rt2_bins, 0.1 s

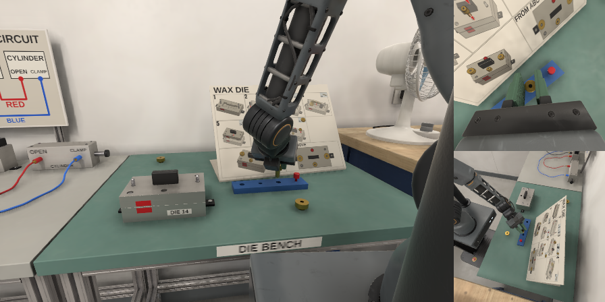R 453 90 79, 70 -32 -63, -42 -91 0, 21. Base. Camera -90 234 276, 95 -2 -30, -2 -100 -1

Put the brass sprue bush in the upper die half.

0 122 141 132 128 128 135 251 128 128 128
